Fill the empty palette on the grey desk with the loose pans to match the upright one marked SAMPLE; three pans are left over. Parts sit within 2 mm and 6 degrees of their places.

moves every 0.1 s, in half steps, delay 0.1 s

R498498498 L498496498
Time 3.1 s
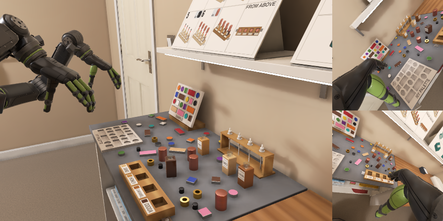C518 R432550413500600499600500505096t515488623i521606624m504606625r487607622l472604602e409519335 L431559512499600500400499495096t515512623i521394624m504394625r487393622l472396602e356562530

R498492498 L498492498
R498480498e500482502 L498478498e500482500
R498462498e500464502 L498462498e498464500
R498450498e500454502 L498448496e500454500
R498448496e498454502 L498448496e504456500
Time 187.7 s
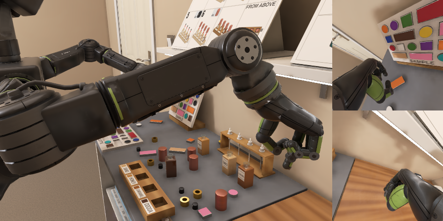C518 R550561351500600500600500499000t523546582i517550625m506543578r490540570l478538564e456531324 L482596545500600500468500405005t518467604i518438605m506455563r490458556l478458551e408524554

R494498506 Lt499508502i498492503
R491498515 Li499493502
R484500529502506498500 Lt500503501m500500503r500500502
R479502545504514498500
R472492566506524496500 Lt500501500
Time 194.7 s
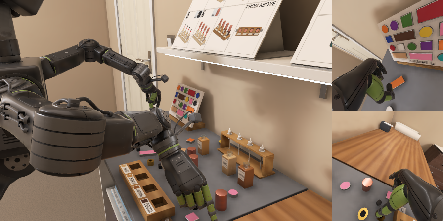C518 R515603380524596511542500409070t515489623i515603625m506544575r490540566l479539560e464537330 L482596545500600500468500405017t517476606i517430607m506457574r490460566l479461560e408524554

Rt500514500 L481478515500506498500
Rt500511496i500490496 L465464526500510500500
Rt500510489i500490488 L454454533500514500500
R496498500t501511484i501488483 L446446541500516500500e420478531
R492502498t501510487i501490487 L442440545500518500500e411480529
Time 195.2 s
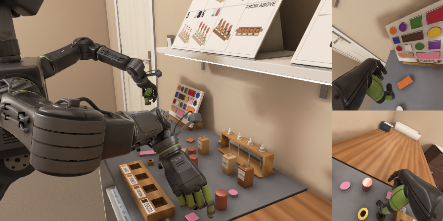C518 R515604380524596511542500409042t515508620i515585621m506544575r490540566l479539560e464537330 L476589550500600500461501408018t517476606i517430607m506457574r490460566l479461560e398521559

R486508495498496502500t501512492i501490493 L440438545500518500500e407488525
R482514493498492506500t499501499i499501500m500500499l500500499 L440438545500518500500
R482516493498490506500t500502499i500498500 L440440545500518500500
R482514495498492506500t500503500i500496500 L442438543500518500500
R486512495498494504500t501504499 L446442541500518502500
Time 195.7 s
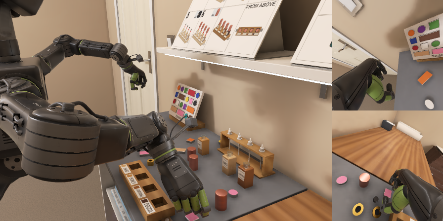C518 R512606378520597511547501412026t516519607i516575609m506544574r490540566l478539559e462538328 L461573562501600500447501415018t517476606i517430607m506457574r490460566l479461560e373519565

R492510496l501500500 L450448539500516502500
Rt500498499i500499499 L462460530500512500500
Rt500501499i501497498m500500499r500500499l500500499 L473472522500508500500
Rt500499500i500499500m500500501r500501500l500500501 L485482511
Rt500502500i500498500m500500499r500500499l500500499
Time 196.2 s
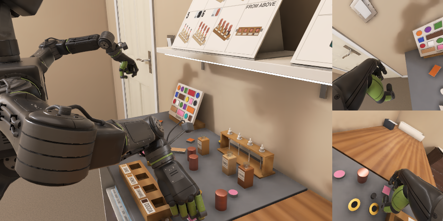C518 R510609378518598511549501413020t517522606i517569607m506544574r490540566l479539559e461539328 L449561571500600500436500423018t517476606i517430607m506457574r490460566l479461560e358523566

Ri499502501m500500501r500500501l500500501 L500498500
hold
hold
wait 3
R500500498
hold
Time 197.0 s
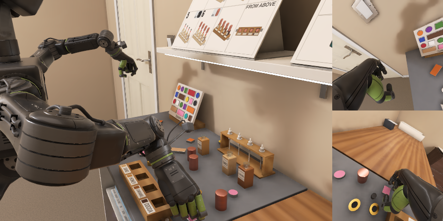C518 R510609378518598511549501413018t516524606i517570608m506544574r490540566l478539560e461539328 L449561571500600500436500423018t517476606i517430607m506457574r490460566l479461560e357523566

hold
hold
R500512494
R499522490
R500522492
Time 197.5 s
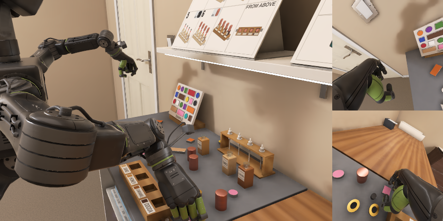C518 R510611377518598511549501413018t516524606i517570608m506544574r490540566l478539560e461539328 L449561571500600500436500423018t517476606i517430607m506457574r490460566l479461560e357523566

R500514496
R500504500498498500500
hold
R498498500500500500500
Rt501505501i501494500
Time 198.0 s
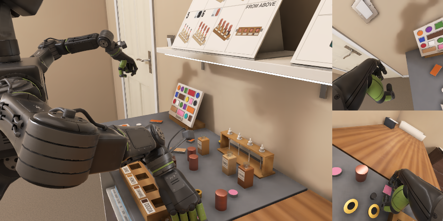C518 R510613376518598510550500413018t516524606i517570608m506544574r490540566l478539560e461540328 L449561571500600500436500423018t517476606i517430607m506457574r490460566l479461560e357523566

Rt501508501i501495500
Rt500503500i500497499m500500499r500500499l501500499
Rt500503498i500496498m500500497r500500497l501500497
Rt500504497i501494497
R500492500i501495498m500500497r500500497l501500497
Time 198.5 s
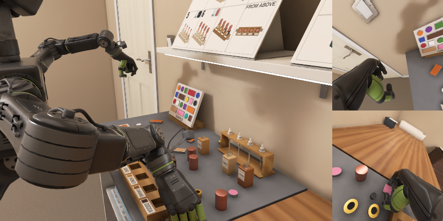C518 R510614376518598511549501413011t517528606i517566607m506544572r490540564l479539558e461540328 L449561571500600500436500423018t517476606i517430607m506457574r490460566l479461560e357523566

R500484500t501506498i501494498m500500497r500500497l501501497
R500474500m500500497r500500497
R498470500m500500497r500500497l500500498
R498478500m500500497r500500497l500500498
hold
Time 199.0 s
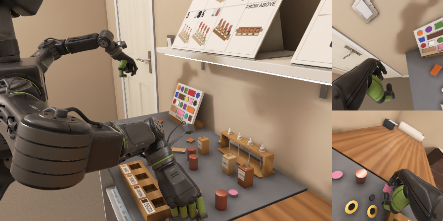C518 R510608376518598511549500413011t518528606i518565607m506544568r490540560l479540554e460539327 L449561571500600500436500423018t517476606i517430607m506457574r490460566l479461560e357523566

Rm500500497r500501498l500501498
hold
R498496500
R496484506m500501498r499501499l500501499
R493470516500498500500
R486456539500490502500
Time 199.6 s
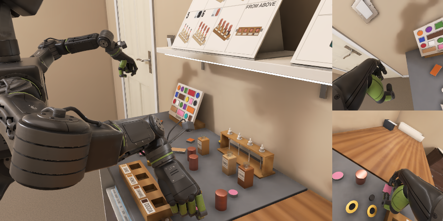C518 R510607377518598511549501413011t518528606i518565607m506544564r490541557l479541552e460539327 L449561571500600500436500423018t517476606i517430607m506457574r490460566l479461560e357523566

R479448559498482502500r500501499
R474446576496474500500
R471446584496468500500
R471452590498466500500
R471458592498466502500
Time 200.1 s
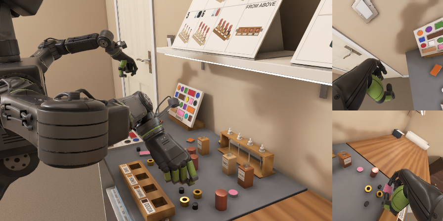C518 R504594393515598512564499424012t518529606i518565607m506545563r490542556l478541551e467534333 L449561571500600500436500423018t517476606i517430607m506457574r490460566l479461560e357523566

R469468594496466502500e548460567
R467474596496466500500
R463482598498466500500
R459492596498466500500
R457502595498466498500
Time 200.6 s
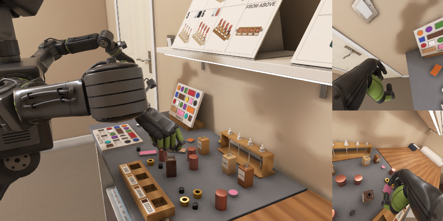C518 R496586418511599512585497447012t518529606i518565607m506545563r490542556l478541551e479525352 L449561572500600500436500423018t517476606i517430607m506457574r490460566l479461560e357523566

R453508593498466498500
R451512591498466500500 L498498498
R451514589498466500500e519492597
R449514587498466498500
R447514587498466498500
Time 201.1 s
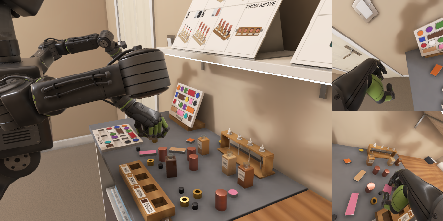C518 R483589444508599512597495477012t518529606i518565607m506545563r490542556l478541551e488523378 L449561572500600500436500423018t517476606i517430607m506457574r490460566l479461560e357523566

R441514585498466498500
R438512582498466498500
R438516578500466498500
R440524577500466498500
R446534579500466498500
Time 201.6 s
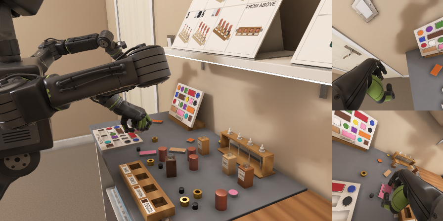C518 R468593467506599512599493508012t518529606i518565607m506545563r490542556l478541551e487524404 L448561572500600500436500423018t517476606i517430607m506457574r490460566l479461560e357523566

R452540581500466496500
R458540576500468496500
R464538568500472498500
R471532552500478498500
R478526537500486498500e488532531
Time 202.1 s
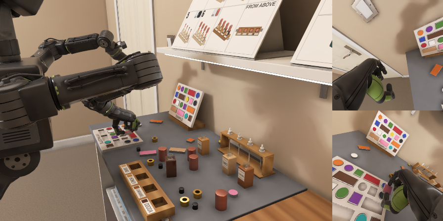C518 R456603486506599512593491535012t518529606i518565607m506545563r490542556l478541551e482531424 L449561572500600500436500423018t517476606i517430607m506457574r490460566l479461560e357523566

R489520521e497536514
R496516506502498500500e500530504
Re502520498
R500502496
hold
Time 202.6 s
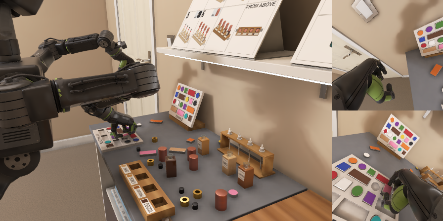C518 R452609494505599512590490543012t518529606i518565607m506545563r490542556l478541551e480538428 L449561572500600500436500423018t517476606i517430607m506457574r490460566l479461560e357523566

hold
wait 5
R500498496
hold
hold
hold
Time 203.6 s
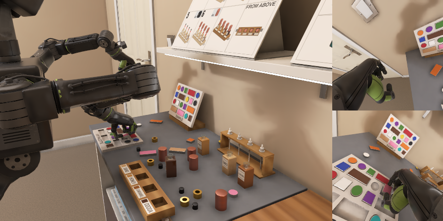C518 R452609493506599512590490543012t518529606i518565607m506545563r490542556l478541551e481538428 L449561572500600500436500423018t517476606i517430607m506457574r490460566l479461560e357523566

R498500496
R496504494
R496508496
R498508498
R496504500
R492500500e498516504
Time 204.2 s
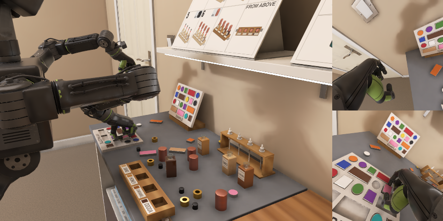C518 R452611493505599512590490543012t518529606i518565607m506545563r490542556l478541551e481539428 L449561572500600500436500423018t517476606i517430607m506457574r490460566l479461560e357523566

R494500498e502524498 Le498492498
R500500496500500502500e505524490
R502500496505500514500
R504502496509500522500
R502498496509500516500
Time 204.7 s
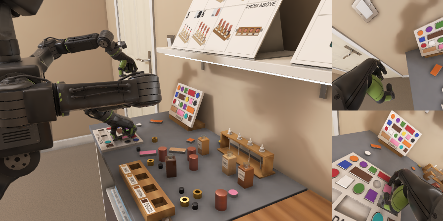C518 R451611493499599514590495543012t518529606i517565608m506545563r490542556l478541551e482544425 L449561572500600500436500423018t517476606i517430607m506457574r490460566l479461560e357522566

Rt499506498r500501499
R500498498500500502500
hold
R500498498
hold
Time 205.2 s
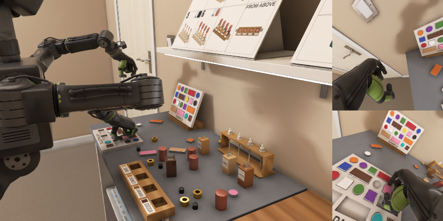C518 R451611493494598516590498543012t517529606i517566608m506545563r490543556l478541551e484545421 L448561572500600500436500423018t517476606i517430607m506457574r490460566l479461560e357522566

hold
Rt500503499i501497499
Rt501500500i500499500
R500494498t500498500i500501500
R500488498
R502478502500496500500i499502500
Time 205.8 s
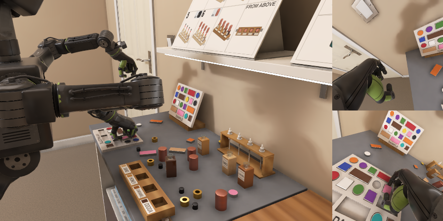C518 R451611493494598516590498543013t517527606i518566608m506545563r490543556l478541551e484545421 L449561572500600500436500423018t517476606i517430607m506457574r490460566l479461560e357522566

R507470512498490500500t499497500i499504500m500499504r500499502l500499502
R518472529496482498500t500497500m500499506r500498506l500498505
R533484550496474496500m500500506r500499505l500499504
R542492566496470496500m500500506r500499503
R544494572494468496500m500500505r500500502l500500502
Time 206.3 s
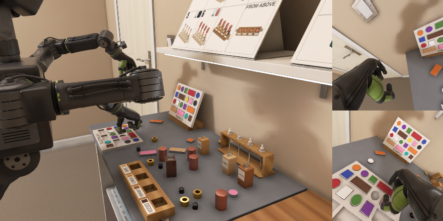C518 R456606501493599512583499556018t517524606i517570608m506544569r490541561l478540555e484540421 L448561572500600500436500423018t517476606i517430607m506457574r490460566l479461560e357522566

R544496572494468496500m500500504r500500502
R544496572496468496500r500500502
R544496570498468496500r500500502l501500502
R544494570498466494500r500500502e484522533
R544496570498468494500r500500502e482544531
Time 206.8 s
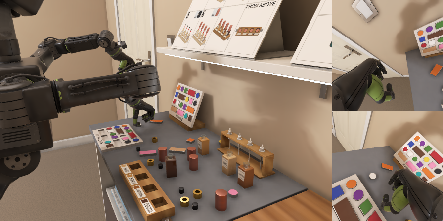C518 R468605521494600505563500578018t517524606i517570608m506544574r490541564l478540558e481538427 L449561572500600500436500423018t517476606i517430607m506457574r490460566l479461560e357522566

R544498570498468494500l500500501e474554540
R542498568498468494500r500499501e465554550
R538498562498470494500l500499501e457536554
R531508548498476494500e455526555
R522512537500484496500
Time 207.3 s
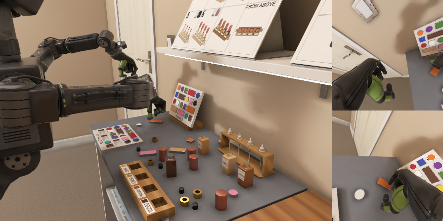C518 R480605539498600500538501592018t517524606i517570608m506544574r490540566l478539559e473549438 L449561572500600500436500423018t517476606i517430607m506457574r490460566l479461560e357522566

R511518519500492498500
R504516508
R500510500
hold
hold
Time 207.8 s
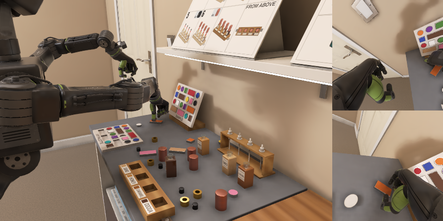C518 R482609544499600499533501594018t517524606i517570608m506544574r490540566l478539560e467552445 L449561572500600500436500423018t517476606i517430607m506457574r490460566l479461560e357522566

hold
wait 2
R496510504
R495520510
R492520506502500500500
R498512500
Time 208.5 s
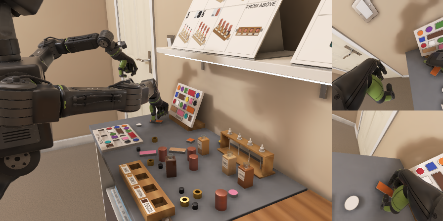C518 R482611545499600500533500594018t517524606i517570608m506544574r490540566l478539560e465554446 L449561572500600500436500423018t517476606i517430607m506457574r490460566l479461560e357522566

R500504496
hold
hold
Rt501506500i501494500
Rt500507500i500497500
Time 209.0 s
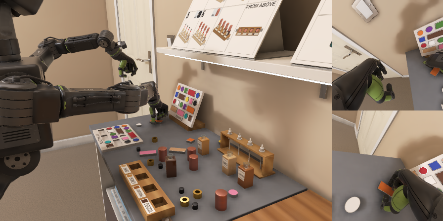C518 R481613545499600501533500594018t517524606i517570608m506544574r490540566l478539560e464555446 L449561572500600500436500423018t517476606i517430607m506457574r490460566l479461560e357522566

Rt500503499i500497499m500500499r500500499l501500499
Rt500497500i500499500m500500501r500501500l501500500
Rt500498500i501496499m500499500l500500499
Rt500502499i501495498m500500497r500500498l500501498
Rt500506498i501493497m500500497r500500497l501500497
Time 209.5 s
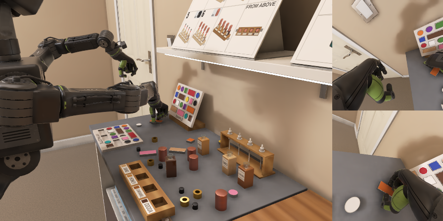C518 R481613545499600501533500594013t517526606i517566608m506543574r490541566l479539559e464555446 L449561572500600500436500423018t517476606i517430607m506457574r490460566l479461560e357522566

R498492498i501495498m500500497l501501497
R498484498t501506498i501494498m500500497r500500497
R498472498m500500497r500500497l500500498
R500468496m500500497l500500498
R500476496t500505498m500500497r500500497l500500498
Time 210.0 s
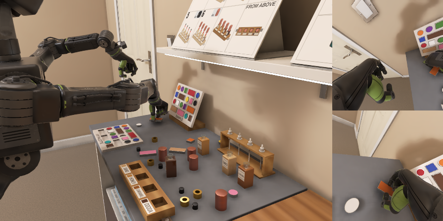C518 R481610546500600500533500594011t518528606i518565607m506544569r490540561l479540555e465553446 L449561572500600500436500423018t517476606i517430607m506457574r490460566l479461560e357522566

hold
Rm500500497r500501497l500501498
hold
R498496496
R493488488500504500500m500501499r499501499l500501499
R487480477498512500500
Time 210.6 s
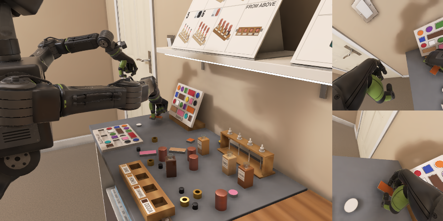C518 R481608545499600500533500594011t518528607i518565608m506544564r491541557l479541552e466552446 L449561572500600500436500423018t517476606i517430607m506457574r490460566l479461560e357522566

R473482453498520502500
R458492432498526504500m500501499r500501499e545498449
R451498419498530504500e543510444
R447496415498532506500e535508448
R447496413496532506500
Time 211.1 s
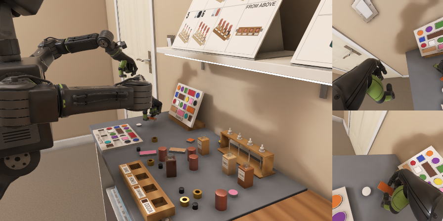C518 R473605532497600500550502586012t518528607i518565608m506545563r490542556l478542551e476550435 L449561572500600500436500423018t517476606i517430607m506457574r490460566l479461560e357522566

R445498411496532506500
R445500411496534506500
R447500411496534506500
R447500411496534506500
R445500411498532506500e509500481
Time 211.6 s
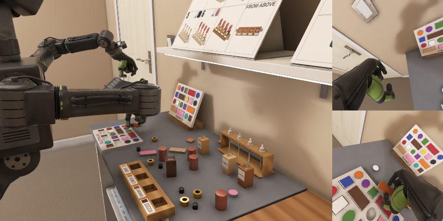C518 R459605509492600500574506567012t518528607i518565608m506545562r490543556l478542551e482550424 L448561572500600500436500423018t517476606i517430607m506457574r490460566l479461560e357522566

R447502415498530506500
R454502422498528506500
R462506438496522504500
R471508454496514502500
R482512473
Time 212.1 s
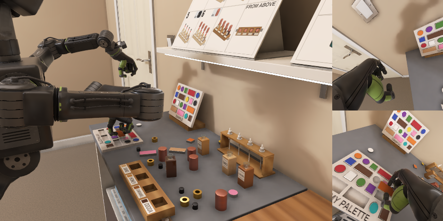C518 R447606488488599503589509545012t518528607i518565608m506545562r490543556l478542551e484552419 L448561572500600500436500423018t517476606i517430607m506457574r490460566l479461560e357522566

R491512488
R498508496
hold
hold
hold
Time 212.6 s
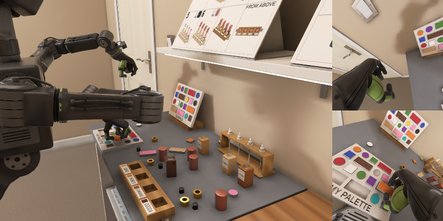C518 R445609485487599502590511543012t518528607i518565608m506545562r490543556l478542551e483554419 L449561572500600500436500423018t517476606i517430607m506457574r490460566l479461560e357522566

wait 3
R498500498502500502500
R498504498504502504500
R500506498502502504500
R502506498
R504504498
